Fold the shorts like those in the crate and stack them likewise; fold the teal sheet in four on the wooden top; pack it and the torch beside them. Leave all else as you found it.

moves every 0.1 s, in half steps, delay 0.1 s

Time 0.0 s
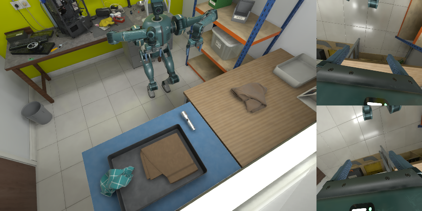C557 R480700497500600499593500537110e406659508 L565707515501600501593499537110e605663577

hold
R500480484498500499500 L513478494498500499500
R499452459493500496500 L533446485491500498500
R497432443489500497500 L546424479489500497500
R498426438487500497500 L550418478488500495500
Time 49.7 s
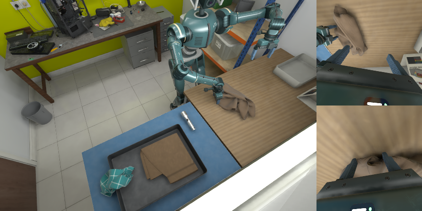C557 R608753425521598502489500599075e526670423 L668679457502598483599500511110e696638535

hold
hold
hold
hold
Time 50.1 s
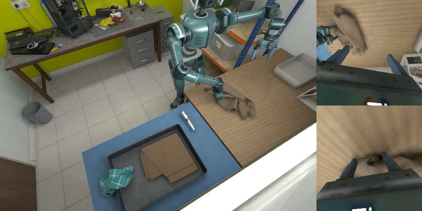C557 R608753424521598501490501599075e526670423 L668679457502598482599500511110e696638535

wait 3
R500508500502500501490
R500506500502500501490e506496500
R498506501502500501490
R499506502502498501490
R499506504502498501490
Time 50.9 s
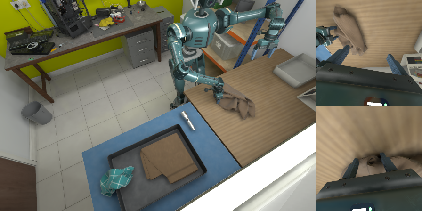C557 R608753424521598501490501599060e527669423 L668679457502598483599500511110e696638535

R499506504502500501490
hold
R497506505502500501497
hold
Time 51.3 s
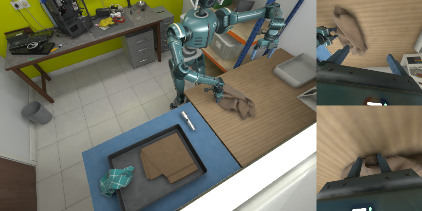C557 R608753424521598501489501599043e527669423 L668679457502598483599500511110e696638535

R499506502502500499490
R499506502502500499490
R499506504502500501490
hold
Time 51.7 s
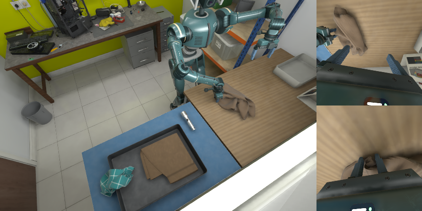C557 R608753424521598501490501599029e527669423 L668679457502598483599500511110e696638535

R499506502502500501503
hold
hold
R498506501502500499490
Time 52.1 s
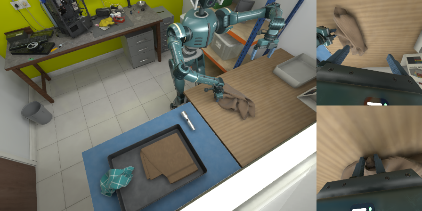C557 R608753424521598502490500599028e527669423 L668679457502598483599500511110e696638535

R498506501500500500490
R499506502500500500490
R499506504502498501491
R499506502502498501492
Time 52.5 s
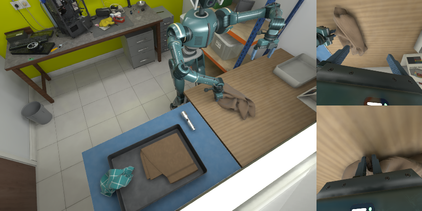C557 R608753424521598501490501599014e527669423 L668679457502598483599500511110e696638535

R499506502501500502494
R499506502500500500495
hold
hold
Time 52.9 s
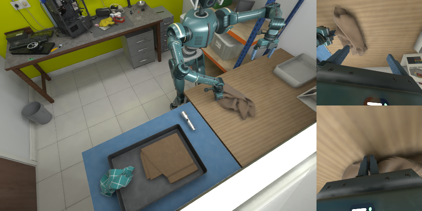C557 R608753424521598502489501599007e527669423 L668679457502598483599500511110e696638535

R498506501
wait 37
R498478499502504499500 L502500479496510501500
R499450496502506499500 L503500460490520501500
R500432492499506498500 L503500449488524501500
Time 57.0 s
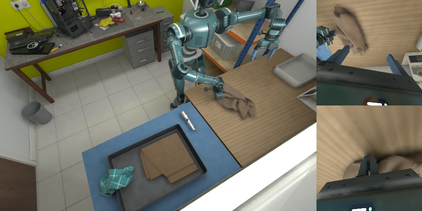C557 R608749424521598502490500600006e526668422 L668679454501598481600501507110e696638534

R498430494499506496500 L503498451488524501500e495498483
R500430494501506496500 L503498451487524499500
R500432494501506496500e485462498 L504498453487522499500
R500432494501506496500 L504500453488522501500
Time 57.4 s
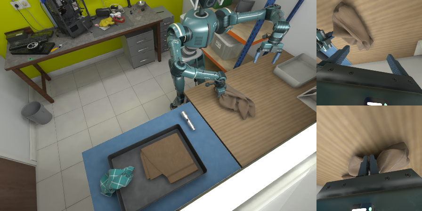C557 R607735423524597501495500600006e522661422 L669679444496596472599501488110e695639530

R498432494501506496500 L502498456488522501500
R500434494498506494500 L500500469488518503500
R501432489497510490500 L497500482489514505500
R501432489496510486500 L495500491487512506500
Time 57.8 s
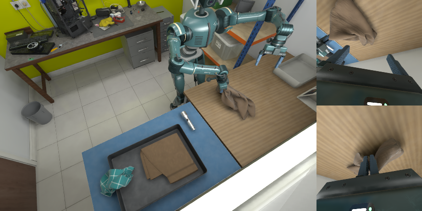C557 R607720421528596499500501600006e518654422 L669679436489593466596501474110e695640526

R501432489496510486500e472470505 L495500491489512507500
R501432489496510486500e477470506 L495500491489514507500
R501432487496510486500e475474507 L495500491489514507500
R501432489496510486500e475476507 L495498491489512507500
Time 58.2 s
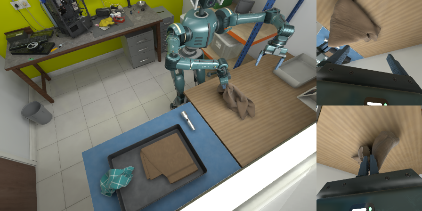C557 R608705419537593494507503600006e512648423 L668679434481590460593503464110e696644528

R499432490498510486500e475480507 L495500489489512507500
R501432489498508486500e479478508 L495500491489512505500
R501432487496510486500 L493500491489512507500
R501432487496510486500 L493500491491512507500
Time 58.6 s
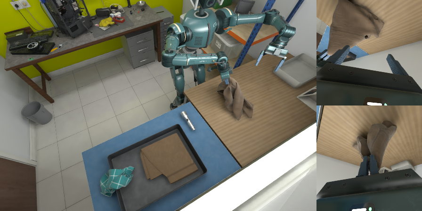C557 R608691417546588490514504599006e507643424 L667679432473585455589505456110e697646529

R501432487496510486500 L495500491491514507500
R501432487496510486500 L495500491489514507500
R501432489496510486500 L495498491489512507500
R499430488496510486500 L496500493489512507500
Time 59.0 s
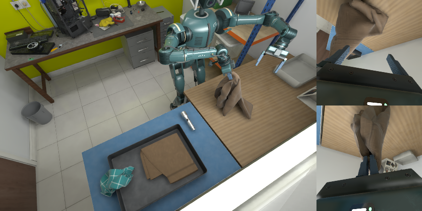C557 R608676414553583484522505597006e504640426 L666679430464580452584506447110e697649529

R499428488496510486500e488476509 L493500491489512507500
R501432487496510486500e492474510 L493500491489512505500
R501430487496510486500 L495500491489514505500
R499430488496510486500 L496500493489514507500
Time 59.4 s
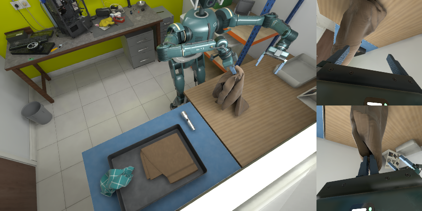C557 R608662412559577478529504595006e501635428 L665679428456575450579505438110e698652529

R499430488496510486500 L495498491489512507500
R501430487496510486500 L494500493491512507500
R501432487496510486500 L494498493491512507500
R499430490496510485500e494480510 L496500493489512507500
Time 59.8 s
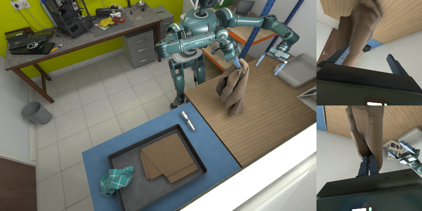C557 R607647409565571472537503593006e500632429 L664679426448569450572504431110e698655528

R499430490496510485500e495476512 L495498491489514507500
R499430488496510486500e499478511 L494500493489514507500
R499430488496510486500e502482508 L494498493489512507500
R499430488496510486500e502482508 L496500493489512507500
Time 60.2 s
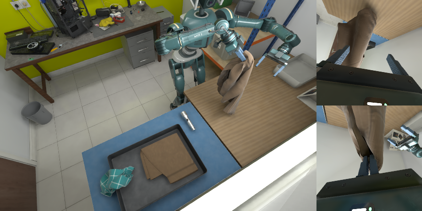C557 R607632407569564466543502590006e499627432 L662679425439562450565502424110e697658526

R499434490496510486500e503480510 L496498493491512505500
R500458494497506490500 L497500497495508504500
hold
hold
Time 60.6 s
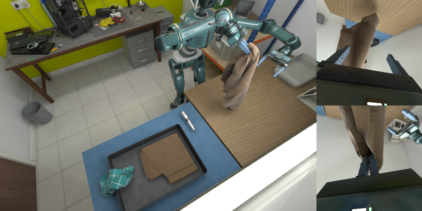C557 R607621405572558461548500588006e500624433 L662678423434557451559500419110e696661524

hold
hold
hold
L498500501
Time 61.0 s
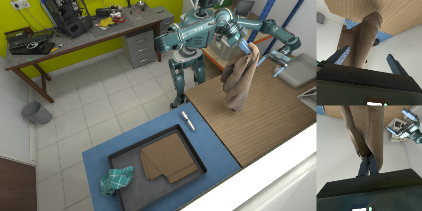C557 R607621405572558461548500588006e500624433 L662678423434557451559500419110e696661524

hold
hold
hold
hold
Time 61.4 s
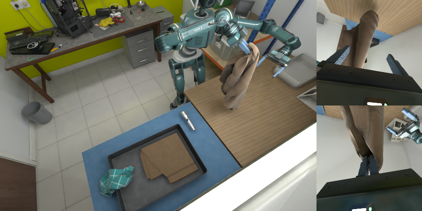C557 R607621405572558461548500588006e500624433 L661678423434557451559500419110e696661524

hold
hold
hold
hold
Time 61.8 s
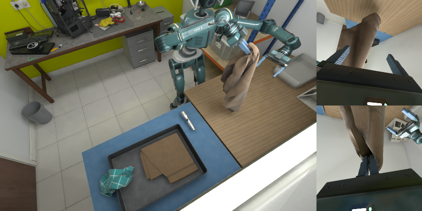C557 R607621405572558461548500588006e500624433 L661678423434557451559500419110e697661524

hold
hold
hold
hold
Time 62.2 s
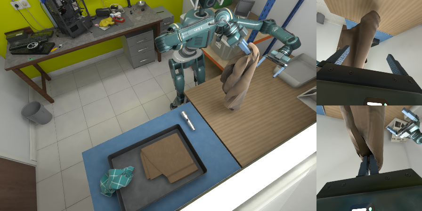C557 R607621405572558461548500588006e500624433 L661678423434557451559500419110e697661524

hold
hold
hold
hold
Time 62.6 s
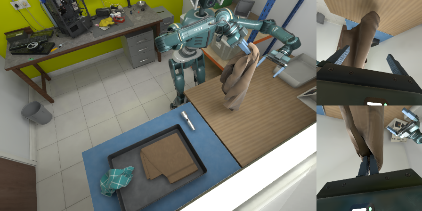C557 R607621405572558461548500588006e500624433 L661678423434557451559500419110e697661524

hold
hold
hold
hold
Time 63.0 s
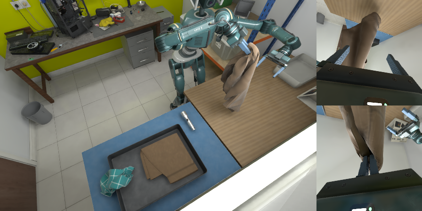C557 R607621405572558461548500588006e500624433 L661678423434557451559500419110e697661524

hold
hold
hold
hold
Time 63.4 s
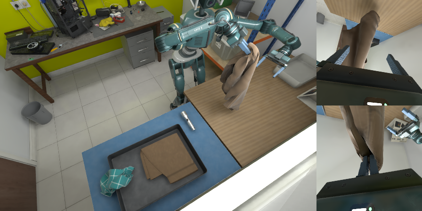C557 R607621405572558461548500588006e500624433 L661678423434557451559500419110e697661524

hold
hold
hold
hold
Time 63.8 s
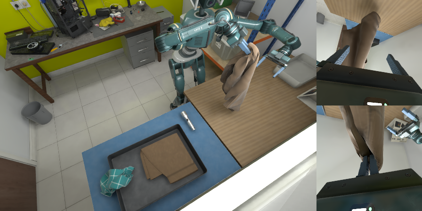C557 R607621405572558461548500588006e500624433 L661678423434557451559500419110e697661524

hold
hold
hold
hold
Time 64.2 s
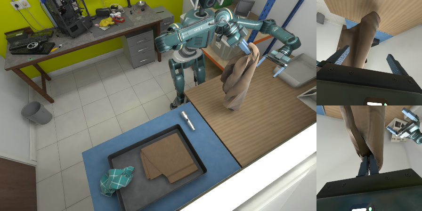C557 R607621405572558461548500588006e500624433 L661678423434557451559500419110e697661524

hold
hold
hold
hold
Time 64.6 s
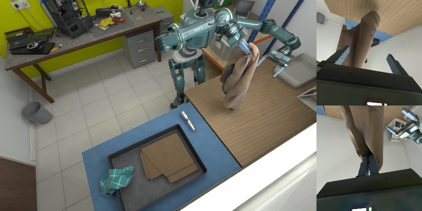C557 R607621405572558461548500588006e500624433 L661678423434557451559500419110e697661524

hold
hold
hold
hold
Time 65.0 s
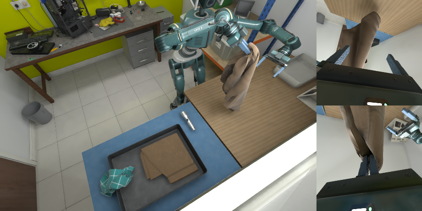C557 R607621405572558461548500588006e500624433 L661678423434557451559500419110e697661524

hold
hold
hold
hold
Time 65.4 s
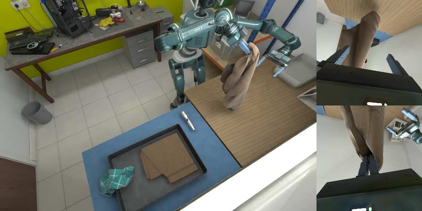C557 R607621405572558461548500588006e500624433 L661678423434557451559500419110e697661524

hold
hold
hold
hold
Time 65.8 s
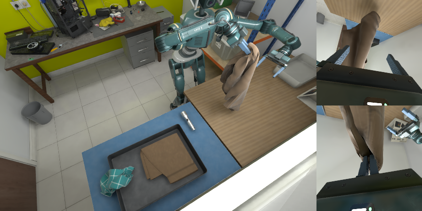C557 R607621405572558461548500588006e500624433 L661678423434557451559500419110e697661524

hold
hold
hold
hold
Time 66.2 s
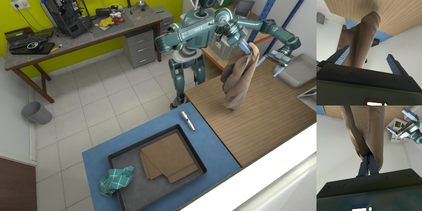C557 R607621405572558461548500588006e500624433 L661678423434557451559500419110e697661524

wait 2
R494498493499514498500 L494506502498502501500
R490498486500528500500 L488514501499504502500
R488498485500534500500 L484518502499506502500
R488498487500536500500 L485516500499506502500e499502496
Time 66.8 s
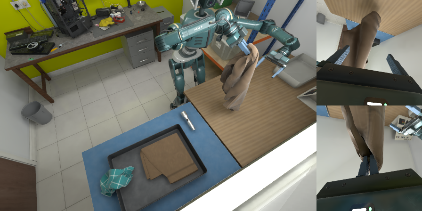C557 R606621404568558454556500583006e500622434 L660680424433556452558500419110e696662524

R488498485498536501500 L485518500497504503500
R488498485498534501500 L486516502497504503500
R488498487498534501500e516472512 L486516502499506504500
R486498487500534500500e518472514 L484516500499506504500
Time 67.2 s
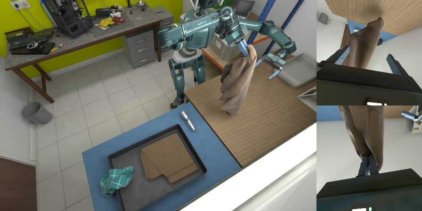C557 R603621401554558438575500566006e504618436 L657684424430554454555500417110e696663524

R486498487500534500500e522476511 L484518500499506502500
R486500485500534500500e525480510 L486518502499506502500
R486498487498534501500 L486516502497504503500
R487498489498534501500 L486518502497504503500
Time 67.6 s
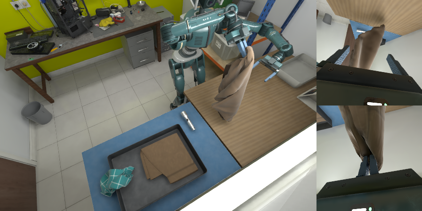C557 R601621398537558427589500545006e508612438 L654687424426552457551501414110e696666523

R485498490498534501500 L486518502499504502500
R485498490498534501500 L485516500499506502500
R485498490498534501500 L484516500499506502500
R485500490500534500500 L484516502499506504500
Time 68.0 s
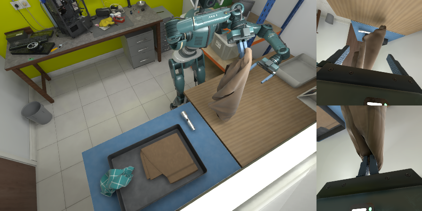C557 R597621395517557420598500521006e515609440 L651691424424549458548500412110e695669522

R485500490500534500500 L486516502497504505500
R487498491498532501500e535486513 L488516501497504503500
R493498496498520501500 L492510500
hold
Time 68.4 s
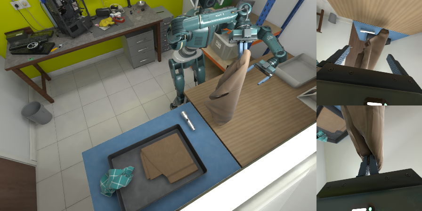C557 R594621393497558418600500497006e522606442 L647695424421547460545500411110e694672521

hold
hold
hold
hold
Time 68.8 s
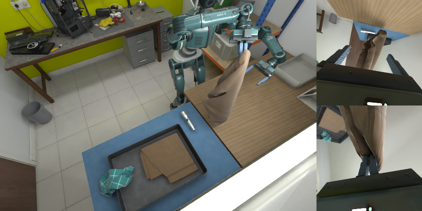C557 R594621393495557418600500494006e523606443 L647695424421547461545500410110e694672521

hold
hold
hold
hold
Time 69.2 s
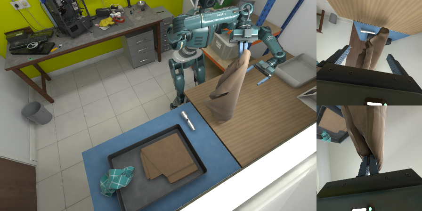C557 R594621393495557418600500494006e523606443 L647695424421547461545500410110e694672521

hold
hold
hold
hold
